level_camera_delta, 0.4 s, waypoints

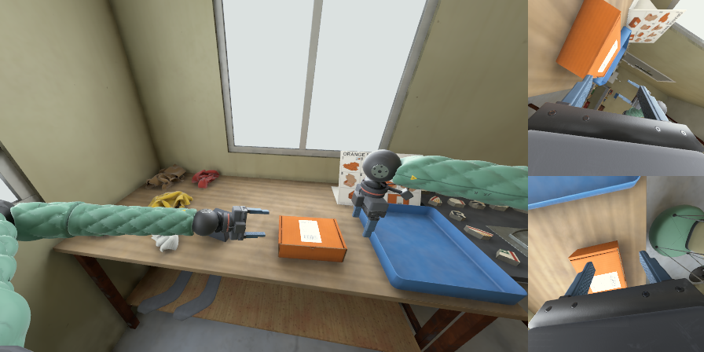R 320 413 435, 0 100 0, -9 0 -100, 80. L -2 468 492, 95 23 22, 16 -94 31, 80. Base. Camera 616, 0 48 88, 100 0 0

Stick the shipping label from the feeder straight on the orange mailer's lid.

done
